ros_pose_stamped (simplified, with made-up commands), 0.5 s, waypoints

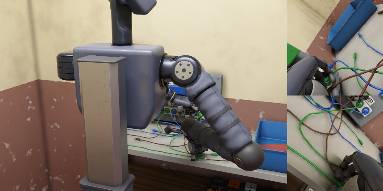R 315 -218 -2, 3 -9 -100, 100 -4 3, 8, tips 18 30 107, 18 63 107, 6 43 74, -10 40 66, -21 39 60. L 594 -139 86, 24 -34 -91, 5 94 -34, 6, tips 18 -32 106, 19 -61 108, 7 -45 63, -10 -43 56, -22 -42 51. Base. Camera -971 -455 673, 90 33 -28, 34 -94 -2
right_pose: {position: {x: 0.3155, y: -0.2177, z: -0.0020}, orientation: {x: 0.721, y: 0.692, z: -0.022, w: 0.042}}
right_gripper: {position: 0.0083}
right_thumb: {thumb_x: 0.0176, thumb_y: 0.0300, thumb_z: 0.1067}
right_index: {index_x: 0.0179, index_y: 0.0634, index_z: 0.1072}
right_middle: {middle_x: 0.0058, middle_y: 0.0430, middle_z: 0.0741}
right_ring: {ring_x: -0.0101, ring_y: 0.0401, ring_z: 0.0662}
right_little: {little_x: -0.0211, little_y: 0.0388, little_z: 0.0598}
left_pose: {position: {x: 0.5942, y: -0.1388, z: 0.0862}, orientation: {x: 0.004, y: 0.977, z: -0.175, w: 0.122}}
left_gripper: {position: 0.0059}
left_thumb: {thumb_x: 0.0183, thumb_y: -0.0322, thumb_z: 0.1055}
left_index: {index_x: 0.0186, index_y: -0.0610, index_z: 0.1076}
left_middle: {middle_x: 0.0066, middle_y: -0.0452, middle_z: 0.0631}
left_ring: {ring_x: -0.0104, ring_y: -0.0426, ring_z: 0.0561}
left_little: {little_x: -0.0219, little_y: -0.0420, little_z: 0.0512}
base: {forward: 0.0000, left: 0.0000, turn_left: 0.000}

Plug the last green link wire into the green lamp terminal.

right_pose: {position: {x: 0.3172, y: -0.2382, z: -0.0067}, orientation: {x: 0.721, y: 0.691, z: -0.023, w: 0.041}}
right_gripper: {position: 0.0086}
right_thumb: {thumb_x: 0.0169, thumb_y: 0.0291, thumb_z: 0.1066}
right_index: {index_x: 0.0176, index_y: 0.0632, index_z: 0.1075}
right_middle: {middle_x: 0.0057, middle_y: 0.0428, middle_z: 0.0738}
right_ring: {ring_x: -0.0102, ring_y: 0.0402, ring_z: 0.0662}
right_little: {little_x: -0.0208, little_y: 0.0388, little_z: 0.0598}
left_pose: {position: {x: 0.5937, y: -0.1393, z: 0.0865}, orientation: {x: 0.004, y: 0.977, z: -0.175, w: 0.122}}
left_gripper: {position: 0.0062}
left_thumb: {thumb_x: 0.0172, thumb_y: -0.0325, thumb_z: 0.1055}
left_index: {index_x: 0.0187, index_y: -0.0610, index_z: 0.1076}
left_middle: {middle_x: 0.0066, middle_y: -0.0444, middle_z: 0.0731}
left_ring: {ring_x: -0.0102, ring_y: -0.0388, ring_z: 0.0637}
left_little: {little_x: -0.0220, little_y: -0.0398, little_z: 0.0573}
